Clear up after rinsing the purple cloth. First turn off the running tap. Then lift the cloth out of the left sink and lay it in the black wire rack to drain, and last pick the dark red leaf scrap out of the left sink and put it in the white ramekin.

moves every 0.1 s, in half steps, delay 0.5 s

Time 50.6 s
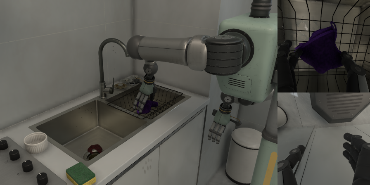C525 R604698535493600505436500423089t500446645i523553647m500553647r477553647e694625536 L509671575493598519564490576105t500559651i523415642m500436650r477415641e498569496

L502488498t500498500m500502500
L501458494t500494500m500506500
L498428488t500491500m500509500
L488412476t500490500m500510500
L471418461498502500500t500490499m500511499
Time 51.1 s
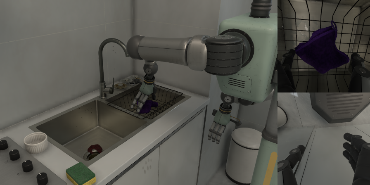C525 R604698535493600505436500423089t500446645i523553647m500553647r477553647e694625536 L509671575493598519564490576126t500575645i523398630m500426647r477399630e498569496

L446446445498504500500t500492499m500510499
L425476434498504500500t500493499m500510499
L416498429498504500500t500494500m500510500
L414506428498504500500t500494500m500511500
L416508427498506502500t500493500m500512500
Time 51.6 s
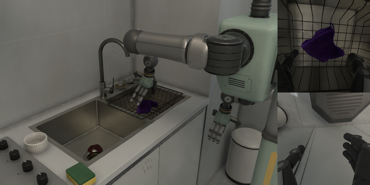C525 R604698535493600505436500423089t500446645i523553647m500553647r477553647e694625536 L507656572492598520564490576111t500566646i523397629m500437647r477397629e492559490

L416506427498506502500t500492500m500512500
L416506427498504502500t500491500m500512500
L414508428498504500500t500491500m500512500
L416510429498504500500t500491500m500512500
L415516434496504503500t500491500m500512500
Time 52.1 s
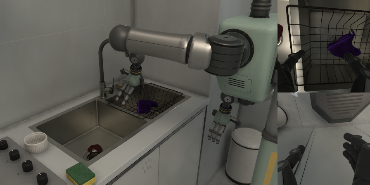C525 R604698535493600505436500423089t500446645i523553647m500553647r477553647e694625536 L486652554492598518567491573086t500557645i523397629m500452646r477397629e481556471

L416532440496506503500t500491500m500511500
L422548451498508502500t500491500m500505500
L426566460496508503500t500490500m500504500
L436578473496506503500t500489500
L450588480498506502500t500488500
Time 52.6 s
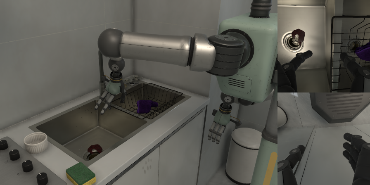C525 R604698535493600505436500423089t500446645i523553647m500553647r477553647e694625536 L466655537492598517570493571061t500547645i523397629m500468646r477397629e476556456

L465590486499504504500t500497500m500502500
L483576493t500491497i500503503m500516495r500502502
L495556497500500502500t500498499i500500501m500501500r500501500
L502528500t500495500m500498501
Lt500497500m500499501
